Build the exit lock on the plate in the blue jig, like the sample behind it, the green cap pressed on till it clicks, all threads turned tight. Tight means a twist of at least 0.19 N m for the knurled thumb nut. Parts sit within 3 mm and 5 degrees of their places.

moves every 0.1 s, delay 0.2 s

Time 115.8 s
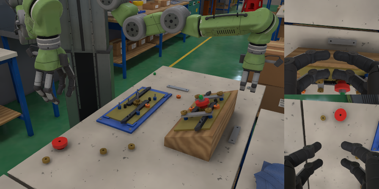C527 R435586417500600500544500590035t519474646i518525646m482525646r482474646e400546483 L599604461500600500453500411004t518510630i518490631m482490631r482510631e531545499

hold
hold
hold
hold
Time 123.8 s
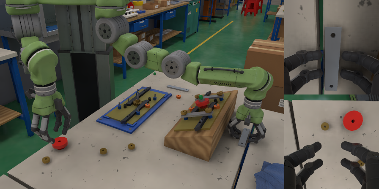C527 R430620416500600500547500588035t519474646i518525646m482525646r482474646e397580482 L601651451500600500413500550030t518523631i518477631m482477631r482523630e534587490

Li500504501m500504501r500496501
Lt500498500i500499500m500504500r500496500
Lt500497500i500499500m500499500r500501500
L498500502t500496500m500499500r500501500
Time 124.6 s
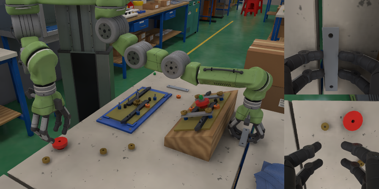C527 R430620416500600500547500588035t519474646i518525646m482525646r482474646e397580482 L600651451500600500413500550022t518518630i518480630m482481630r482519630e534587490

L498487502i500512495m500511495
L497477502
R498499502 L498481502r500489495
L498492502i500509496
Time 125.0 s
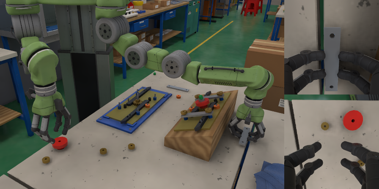C527 R430620416500600500547500588035t519474646i518525646m482525646r482474646e397580482 L601648451500600500413500549019t518518629i518483630m482483630r482518630e534587490

hold
hold
hold
R499496502e501496499 L499494501e501497499
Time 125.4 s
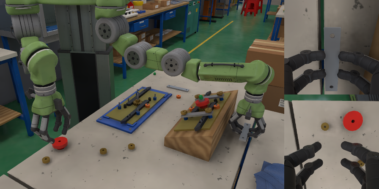C527 R430620416500600500547500588035t519474646i518525646m482525646r482474646e397580482 L600645451500600500413500549019t518518629i518483630m482483630r482518630e534585490

R498489502e501490499 L498488501e501490499
R499482501e501484498 L498482501e501483499
R499477501e501479498 L499476501e501479499
R499476502e501477498 L499475502e501478499
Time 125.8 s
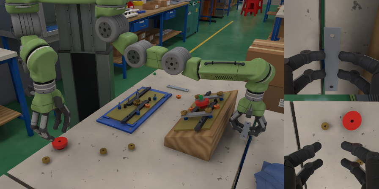C527 R430617416500600500547500588035t519474646i518525646m482525646r482474646e397578482 L600642451500600500413500549019t518518629i518483630m482483630r482518630e534583490

R499476502e501477498 L498475502e501477499
R499477501e501477498 L498476502e501476499
R499478501e501478498 L498477501e501477499
R498479501e501479498 L498479501e501478499
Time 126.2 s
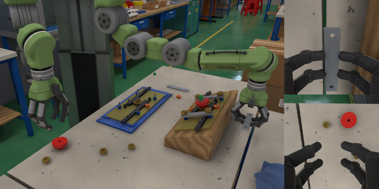C527 R430607416500600500547500588035t519474646i518525646m482525646r482474646e397568482 L600631451500600500413500549019t518518629i518483630m482483630r482518630e534574490

R499479502e501480499 L498479501e501478499
R499478502e501479499 L499477502e501477499
R499478502e501478498 L499476502e501477499
R498479501e501479498 L498478502e501478499
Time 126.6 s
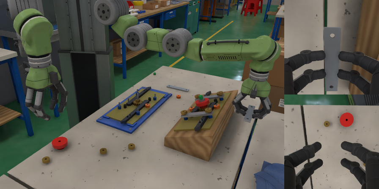C527 R430598416500600500547500588035t519474646i518525646m482525646r482474646e397559482 L600622451500600500413500549019t518518629i518483630m482483630r482518630e534565490

R499478501e501479498 L498478501e501478499
R499479501e501480498 L498478501e501479499
R499482502e501483499 L498481501e501481499
R499489502e501488499 L498489502e500484500
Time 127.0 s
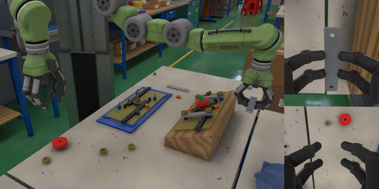C527 R430588416500600500547500588035t519474646i518525646m482525646r482474646e397549482 L601613451500600500413500549019t518518629i518483630m482483630r482518630e534556490

L499495502e500491499
hold
hold
hold
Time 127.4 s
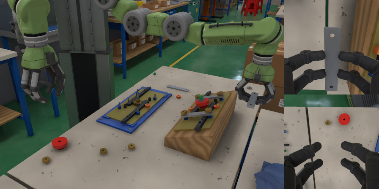C527 R430585416500600500547500588035t519474646i518525646m482525646r482474646e397544482 L601609451500600500413500549019t518518629i518483630m482483630r482518630e534549490

hold
R485503502500504500500 L484499500500504500500
R470510502500508500500 L469500497500510500500
R454516502500512500500 L455501495500515500500
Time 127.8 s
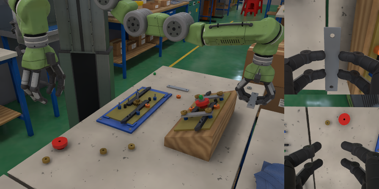C527 R429585416500600500548500588035t519474646i518525646m482525646r482474646e397545482 L600609451500600500413500550019t518518629i518483630m482483630r482518630e534550490

R444520502500515500500 L445501493500518500500
R438522502500517500500e471517511 L438503492500521500500t500495499r500488494e459528505
R437523503500517500500e471515511 L436504492500522501500e460526506
R437524503500518500500 L436505492501522502500e461520506
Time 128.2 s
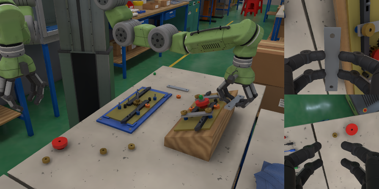C527 R409593416500600500564500577035t519474646i518525646m482525646r482474646e387552486 L580610448501600500428501569019t518518629i518483630m482483630r482518630e520561492

R437525503500518501500 L436505491501523502500
R436524502500518501500 L436505490500523501500
R436524502500518500500 L436505490500522501500
R435524502500518501500 L435506490501522501500
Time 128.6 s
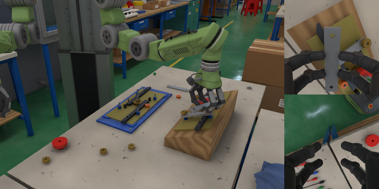C527 R381603416500600500582500557035t519474646i518525646m482525646r482474646e375560491 L553612444501600499455501589019t518518630i518483630m482483630r482518630e502571496

R436524502500517501500 L435506490501522501500
R436523502500517501500 L436507490501522502500e471500510
R436523502500518500500 L436507490501522502500e474499510
R436524502499518500500 L436507490500521501500
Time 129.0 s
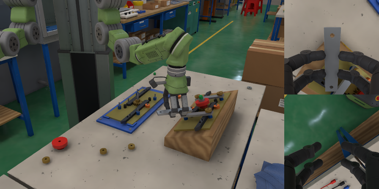C527 R353614417500600500594499533035t519474646i518525646m482525646r482474646e364568492 L525615439502600500486501599019t518518630i518483630m482483630r482518630e486576501

R436524502499518501500 L436507491500521501500
R436523502499518501500 L436506490500521501500
R438523502500517501500 L436507491500521501500
R444521502499516501500 L436507492500521501500
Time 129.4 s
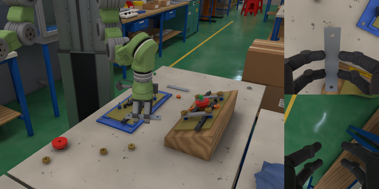C527 R325625417501600500600499506035t519474646i518525646m482525646r482474646e352572490 L498618435501600500518500598019t518518630i518483630m482483630r482518630e476577505

R452519501499514501500 L435507493500521501500
R465516501499510501500e487497495 L435507495500522502500e485506495
R477511501499506502500 L436507497501522501500
R489505501499503501500 L437507497500521501500
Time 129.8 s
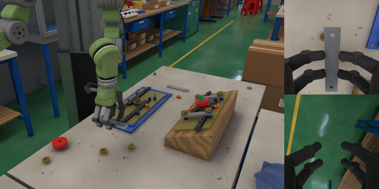C527 R302635418501600501599499484035t519474646i518525646m482525646r482474646e340572486 L470622431501600500547500588019t518518630i518483630m482483630r482518630e468578506

L437507497500521501500
L436507498500522501500
R502499500500500501500 L436506498500522501500
L436506497500522502500
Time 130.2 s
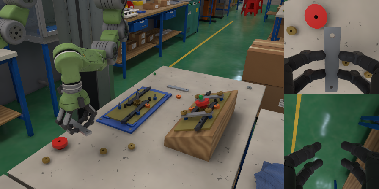C527 R297637418501600500598499480035t519474646i518525646m482525646r482474646e336571485 L442625429501600500573499569019t518518630i518483630m482483630r482518630e461580503

R501499501 L437507496500522502500
L443507497499520501500
L451506498499518501500
L463506499499514501500
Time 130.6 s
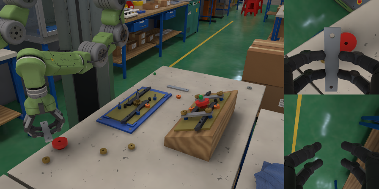C527 R297637418500600500598500479035t519474646i518525646m482525646r482474646e337571485 L415628427501600501591499542019t518518630i518483630m482483630r482518630e451579496

L475506499499509501500
L488503500
L497500501500501501500
L501499501
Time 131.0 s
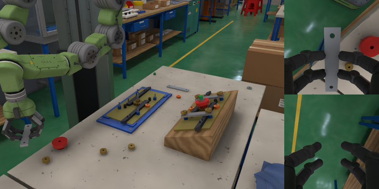C527 R297637418500600500598500479035t519474646i518525646m482525646r482474646e337572485 L400631426501600500597499525019t518518630i518483630m482483630r482518630e442578491

hold
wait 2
L502499501
L503500501
hold
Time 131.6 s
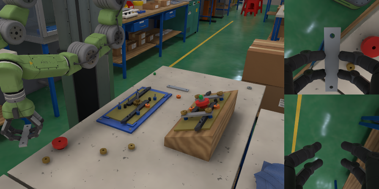C527 R298637418500600500598500479035t519474646i518525646m482525646r482474646e337571485 L400631426501600500597499525019t518518630i518483630m482483630r482518630e442578491

Lt500495497m500510496
hold
hold
B499500502
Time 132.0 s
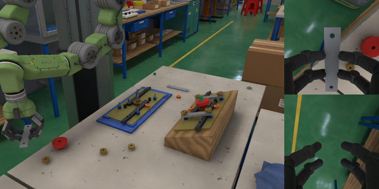C527 R298637418500600500598500479035t519474646i518525646m482525646r482474646e337571485 L401632426501600500597499525019t518518630i518483630m482483630r482518630e442579491

B496500509
B492500520
B488500531
B484500542
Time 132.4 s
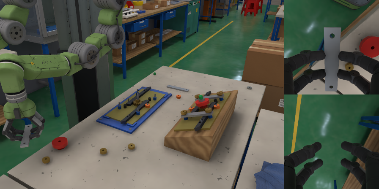C527 R299637417500600500598500481035t519474646i518525646m482525646r482474646e337572485 L402632427501600500597499526019t518518630i518483630m482483630r482518630e443579492

B480499551
B477499559
B475499566
B472498572
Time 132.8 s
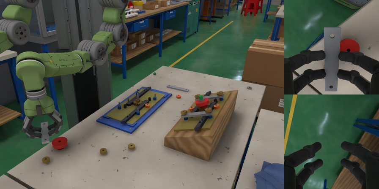C527 R317637410500600500600500493035t519474646i518525646m482525646r482474646e347572482 L418632432501600500593499537019t518518630i518483630m482483630r482518630e451579502

L501499501 B471498576
B470498578
B470498578
B470498577
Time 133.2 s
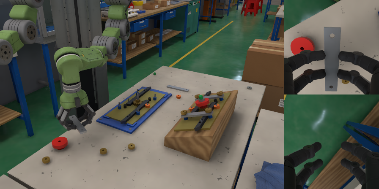C527 R350637403500600500599500514035t519474646i518525646m482525646r482474646e364572480 L444632446501600500583499556019t518518630i518483630m482483630r482518630e461579522

B471499574
B473499570
B476499564
B479499556
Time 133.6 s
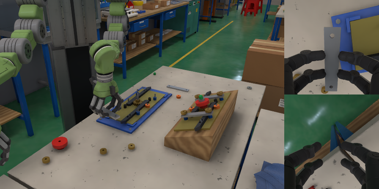C527 R387637404500600500593500536035t519474646i518525646m482525646r482474646e383571482 L468632468500600500567500574019t518518630i518483630m482483630r482518630e468579545

B482499547
B485499538
B489500528
B494500516
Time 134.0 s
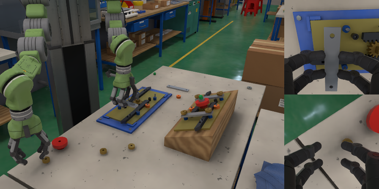C527 R414637410500600500585500552035t519474646i518525646m482525646r482474646e396571486 L483632487500600500554500584019t518518630i518483630m482483630r482518630e469578563

hold
hold
hold
hold
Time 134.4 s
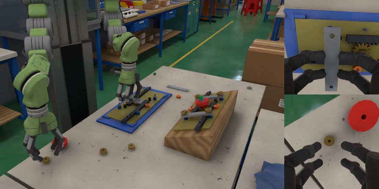C527 R422637413500600500582500557035t519474646i518525646m482525646r482474646e400571488 L486631494500600500549500587019t518518630i518483630m482483630r482518630e468578568

hold
hold
hold
hold
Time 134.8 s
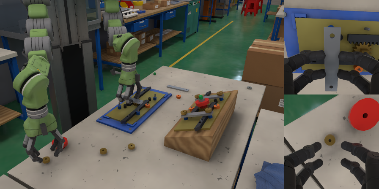C527 R422637413500600500582500557035t519474646i518525646m482525646r482474646e400572488 L487632494500600501549499587019t518518630i518483630m482483630r482518630e468579568

R498504500 L498501500500501500500
R497508500 L496504499
R498506500 L496509499
R499501501 L498512501
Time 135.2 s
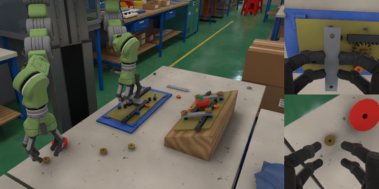C527 R421638413500600500582500557035t519474646i518525646m482525646r482474646e400572488 L486632494500600501549499587019t518518630i518483630m482483630r482518630e468579568

L500508502499501501500
hold
hold
hold
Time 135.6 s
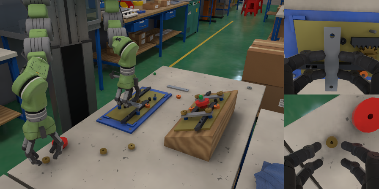C527 R421640413500600500582500557035t519474646i518525646m482525646r482474646e400572487 L485636493500600500550500587019t518518630i518483630m482483630r482518630e468580568

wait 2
R500500502
R501502501 L500501502500500499500
R501503501 L499503502500501499500
R501503501500499500500 L499503502
